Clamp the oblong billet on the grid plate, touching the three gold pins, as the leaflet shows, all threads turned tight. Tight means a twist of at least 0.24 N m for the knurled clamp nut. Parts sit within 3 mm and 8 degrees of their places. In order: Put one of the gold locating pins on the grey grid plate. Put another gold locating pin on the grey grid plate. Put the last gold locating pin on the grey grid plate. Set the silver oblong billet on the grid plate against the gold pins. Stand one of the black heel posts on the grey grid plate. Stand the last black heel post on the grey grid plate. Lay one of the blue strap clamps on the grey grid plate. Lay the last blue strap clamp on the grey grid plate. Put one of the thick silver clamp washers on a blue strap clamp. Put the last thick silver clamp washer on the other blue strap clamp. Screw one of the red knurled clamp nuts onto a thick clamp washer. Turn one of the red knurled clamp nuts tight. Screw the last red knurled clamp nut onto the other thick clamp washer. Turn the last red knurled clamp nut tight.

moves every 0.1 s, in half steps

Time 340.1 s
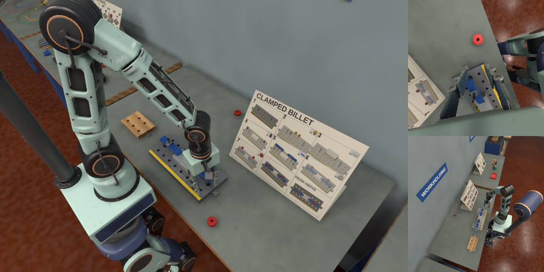C547 R491691370500600501414500449050e437550375

R520556407497522500500
R519556420497520500500
R515554438499518498500
R509548461499514498500
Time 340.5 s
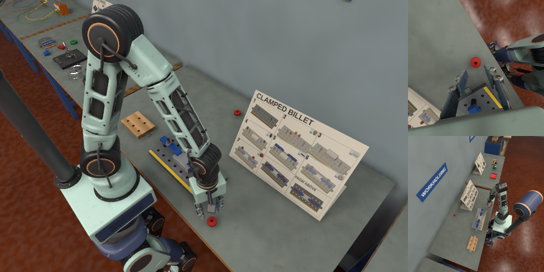C547 R495703355500600501407500462050e455556374

R503538480499508498500
R501520494
R500506500
hold
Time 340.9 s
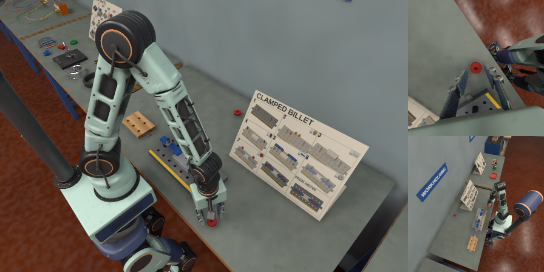C547 R495707353500600500407500464050e461558373

R500500500
hold
R500504497
R501506494
R501508492
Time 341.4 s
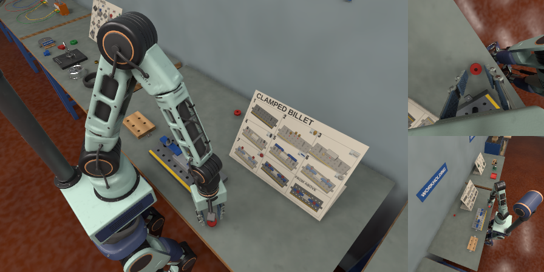C547 R495708353500600500407500464050e462559372

R501510494
R502512499
R500512500
R500510500
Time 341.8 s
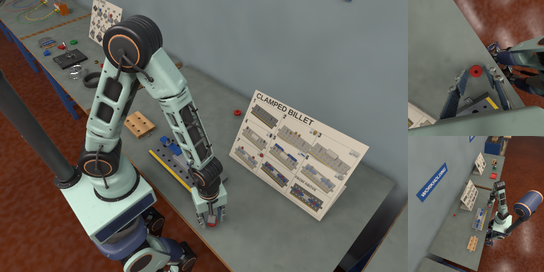C547 R495710352500600500407500464050e465560371

R500510500
R500508500
hold
hold
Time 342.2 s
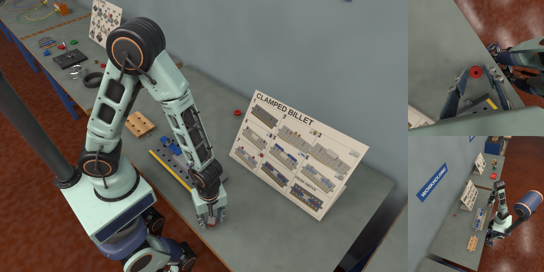C547 R495712352500600500407500464050e466561370

R500500500500500500460
R500502500498500501460
R500502500498500501460
R500500500500500500460
